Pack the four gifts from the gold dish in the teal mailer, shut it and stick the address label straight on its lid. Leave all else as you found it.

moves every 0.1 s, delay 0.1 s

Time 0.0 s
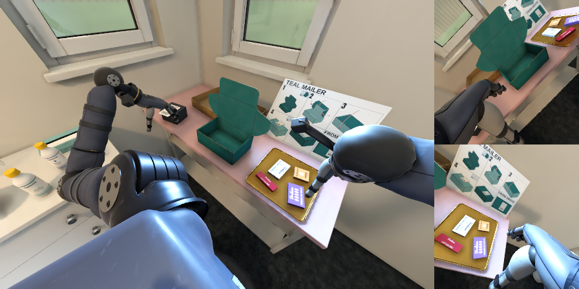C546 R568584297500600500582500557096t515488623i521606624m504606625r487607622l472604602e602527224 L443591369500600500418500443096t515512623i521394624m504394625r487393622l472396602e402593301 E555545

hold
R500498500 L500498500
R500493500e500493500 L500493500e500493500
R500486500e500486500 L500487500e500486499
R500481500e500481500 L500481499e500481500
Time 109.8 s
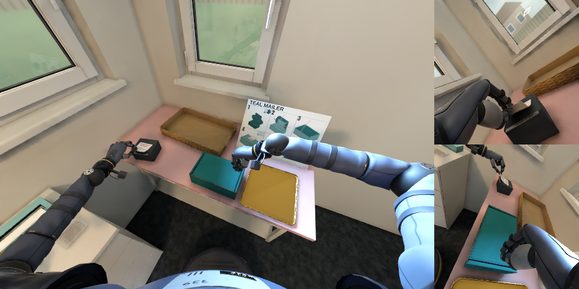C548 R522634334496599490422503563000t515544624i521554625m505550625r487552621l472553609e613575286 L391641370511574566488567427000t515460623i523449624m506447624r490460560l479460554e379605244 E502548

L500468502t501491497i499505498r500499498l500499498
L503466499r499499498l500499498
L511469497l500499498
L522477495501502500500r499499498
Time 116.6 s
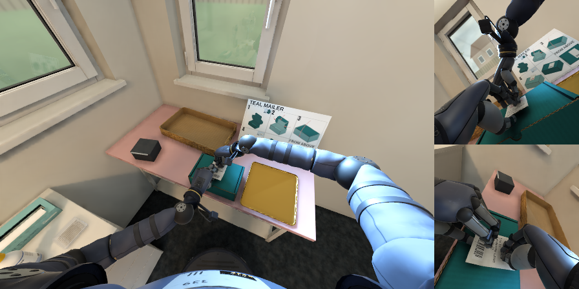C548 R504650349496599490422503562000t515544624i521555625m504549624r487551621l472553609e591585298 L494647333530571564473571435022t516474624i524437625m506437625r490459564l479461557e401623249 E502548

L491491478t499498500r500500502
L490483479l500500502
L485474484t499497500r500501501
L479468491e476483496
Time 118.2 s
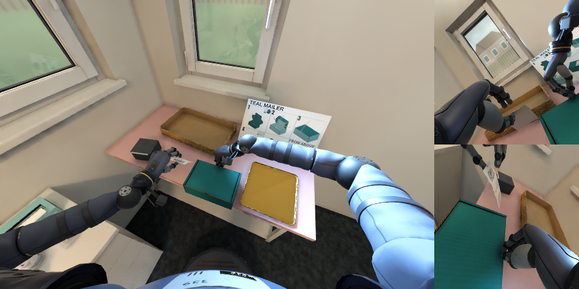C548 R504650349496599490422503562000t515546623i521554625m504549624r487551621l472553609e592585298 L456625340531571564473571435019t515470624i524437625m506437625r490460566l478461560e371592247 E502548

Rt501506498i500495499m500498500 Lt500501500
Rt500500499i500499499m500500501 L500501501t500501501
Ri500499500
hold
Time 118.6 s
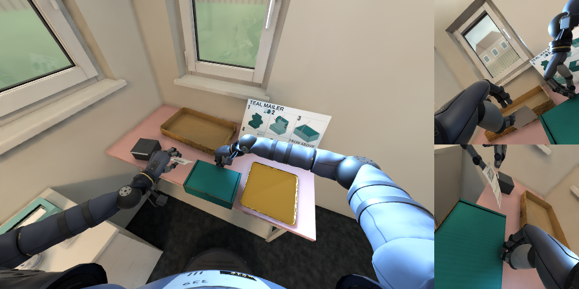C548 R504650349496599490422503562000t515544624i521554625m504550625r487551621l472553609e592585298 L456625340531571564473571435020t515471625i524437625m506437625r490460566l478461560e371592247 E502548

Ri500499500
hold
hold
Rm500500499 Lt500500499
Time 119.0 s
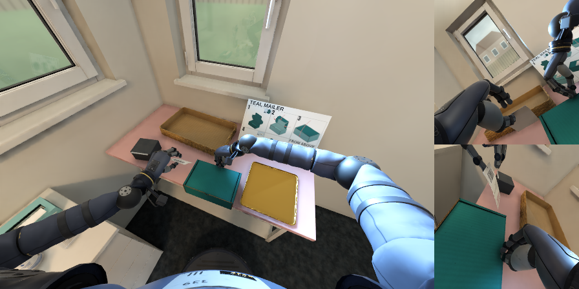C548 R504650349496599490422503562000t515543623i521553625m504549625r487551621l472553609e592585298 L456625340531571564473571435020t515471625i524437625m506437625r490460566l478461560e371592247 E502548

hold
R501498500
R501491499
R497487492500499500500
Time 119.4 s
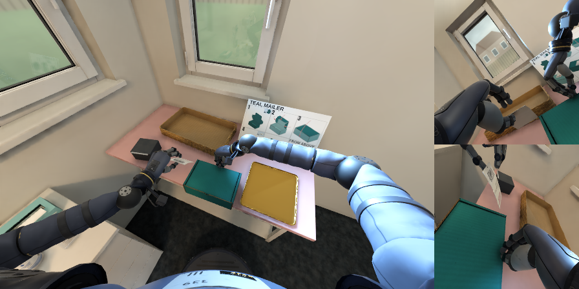C548 R504648348496599490422503563000t515543623i521554625m504550624r487551621l472553609e592584298 L456625340531571564473571435020t515471624i524437625m506437625r490460566l478461560e371592247 E502548

R491491478500498500500
R486497467500498500500
R484500463500498500500
R486502468500498500500
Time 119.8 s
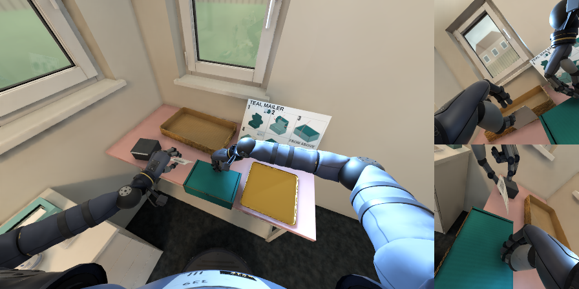C548 R499646336496599490420503560000t515543623i521554625m504550624r487551621l472553609e593585297 L456625340531571564473571435020t515471624i524437625m506437625r490460566l478461560e371592247 E502548

R489506476500498500500
R494509486e497504499 Lt500499500
R498511496
R502509505
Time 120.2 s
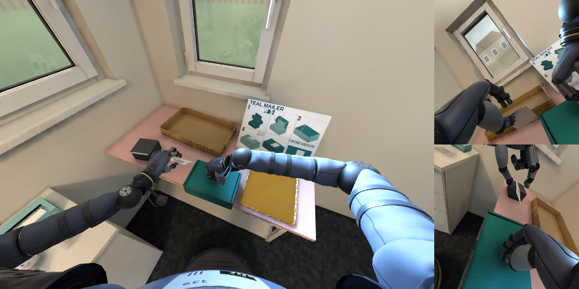C548 R496650330496599490419503559000t515543623i521554625m504550624r487551621l472553609e593588296 L456625340531571564473571435019t515471624i524437625m506437625r490460566l478461560e371593247 E502548

R506505512
R508502516
R509502518
R509502519
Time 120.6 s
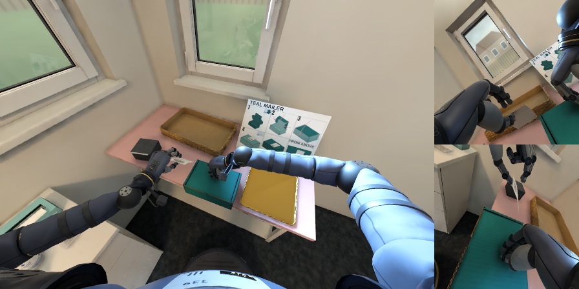C548 R498651336496599490419503559000t515543623i521554625m504549624r487551621l472553609e593587297 L456625340531571564473571435019t515470624i524437625m506437625r490460566l478461560e371593247 E502548

R509502519 Lt500501500
R508495514
R507483507t500504500i499498499
R515474499
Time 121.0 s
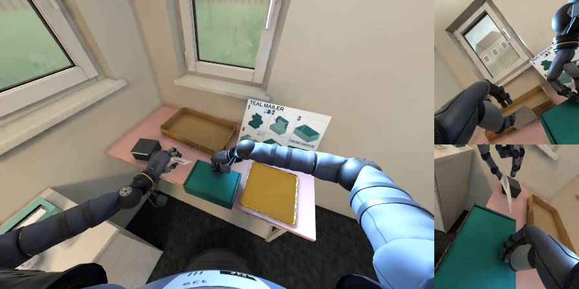C548 R501647341496599490419503559000t515543623i521554625m504550624r487551621l472553609e593584297 L456625340531571564473571435020t515471624i524437625m506437625r490460566l478461560e371593246 E502548

R531473491
R543476486i500498499m500499500e539480481
R548477485e541478476
R538483488
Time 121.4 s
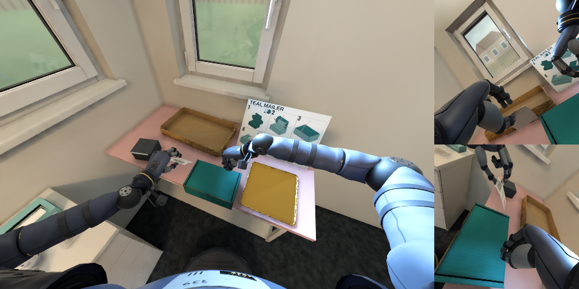C548 R518636336496599490419503559000t515544624i521555625m504550625r487551621l472553609e609576289 L456625340531571564473571435020t515471624i524437625m506437625r490460566l478461560e371592247 E502548

R517492495 L500500500
hold
R499500501
hold
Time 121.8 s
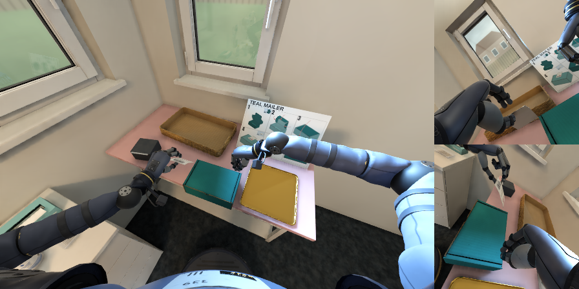C548 R522634334496599490419503559000t515544624i521555625m504550625r487551621l472553609e613574286 L456625340531571564473571435020t515471624i524437625m506437625r490460566l478461560e371592247 E502548

Lt499499501
hold
hold
hold
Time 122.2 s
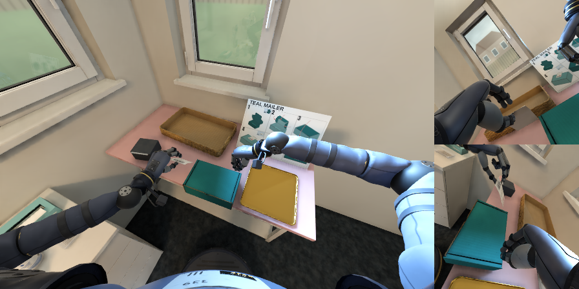C548 R522634334496599490419503559000t515544624i521555625m504550625r487551621l472553609e613574287 L456625340531571564473571435019t514471625i524437625m506437625r490460566l478461560e371592247 E502548

hold
Lt501500499
hold
R497501496
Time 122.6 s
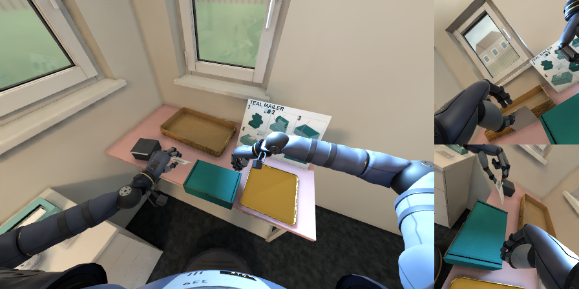C548 R522634334496599490419503559000t515544624i521555625m504550625r487551621l472553609e613574286 L456625340531571564473571435019t515470624i524437625m506437625r490460566l478461560e371592247 E502548

R487504486501500500500
R476507474502500499500 Lt500501500
R468508465502500499500
R464509461503500499500
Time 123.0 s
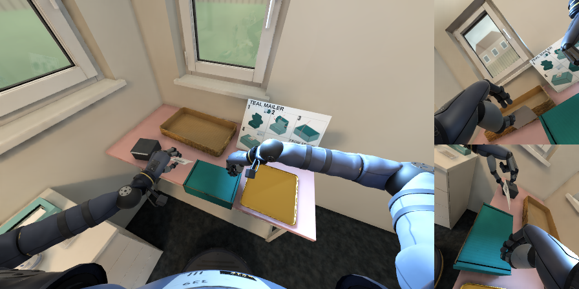C548 R513637324497600492419503559000t515544624i521555625m504550625r487551621l472553609e609578288 L456625340531571564473571435019t515471624i524437625m506437625r490460566l478461560e371592247 E502548

R462510460503500499500
R462510460503500499500
R463510460503500499500
R464511461503500499500
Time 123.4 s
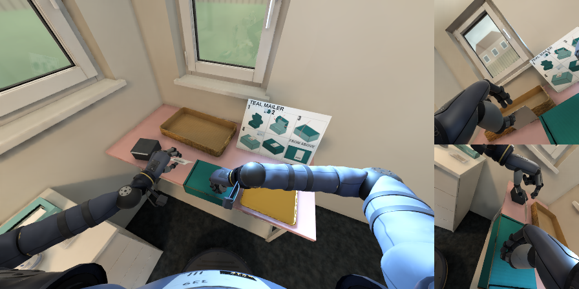C548 R496641307499600496419501559000t515544624i521555625m504550625r487551621l472553609e598590291 L456625340531571564473571435020t515471624i524437625m506437625r490460566l478461560e371592247 E502548

R468514465503499499500e467527502
R475519472e473523498
R486528484501500500500e484520493
R495534494e494517489
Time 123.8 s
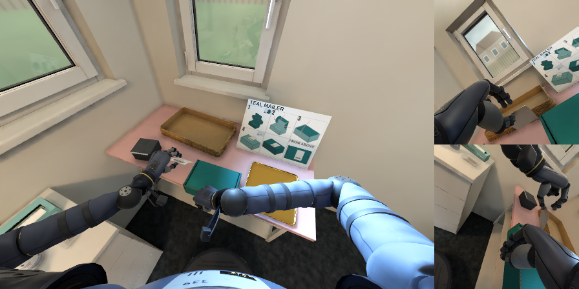C548 R486650295500600499419500559000t515544624i521555625m504550625r487551621l472553609e587601290 L456625340531571564473571435020t515471624i524437625m506437625r490460566l478461560e371592247 E502548

R500534501e500512489
R502528505e502507492
R505515512e504500498
R507504517e506494503
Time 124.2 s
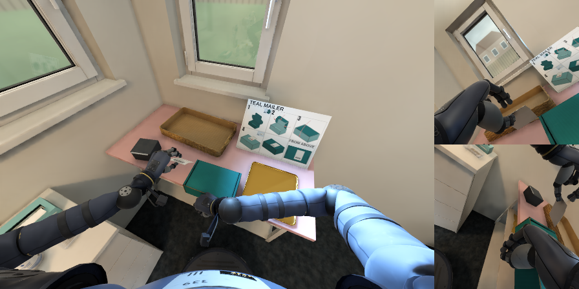C548 R486662298500600500419500559000t515544624i521555625m504550625r487551621l472553609e587604287 L456625340531571564473571435020t515471624i524437625m506437625r490460566l478461560e371592247 E502548

R508500519e506491504 Lt500499500
R508500519e506491504
R507500520e505491505
R506498517e504491505
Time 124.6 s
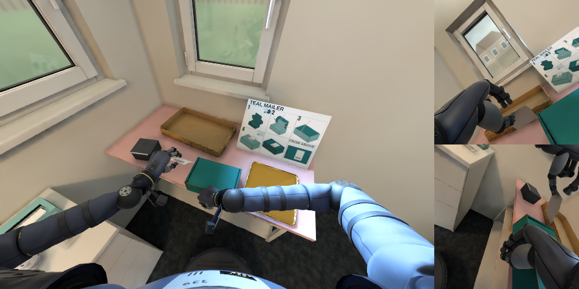C548 R489662306500600500419500559000t515544624i521555625m504550625r487551621l472553609e589600289 L456625340531571564473571435019t515470624i524437625m506437625r490460566l478461560e371592247 E502548

R504494509
R501485503
R500468499 Lt500501500
R502457501
